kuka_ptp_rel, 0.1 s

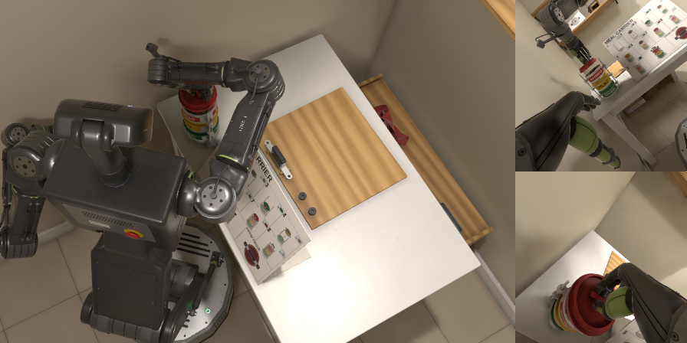R joints 99 10 -107 104 71 -101 139, 447 -37 244, 0 0 -100, 70 -72 0, 7, tips 15 34 125, 21 56 126, 4 57 126, -12 50 121, -28 52 109. L joints -34 12 38 132 86 -85 -66, 233 253 144, 21 -31 -93, -55 75 -37, 96, tips 15 12 123, 21 -106 124, 4 -106 125, -13 -107 122, -28 -104 102. Torso joints 471. Base. Camera -356 -372 1650, 39 6 -92, 24 -97 4

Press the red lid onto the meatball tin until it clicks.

R: PTP_REL {A1 -0.71, A2 -0.10, A3 -0.50, A4 -0.15, A5 -0.71, A6 0.37, A7 0.32}
R: GRIP(0.0)
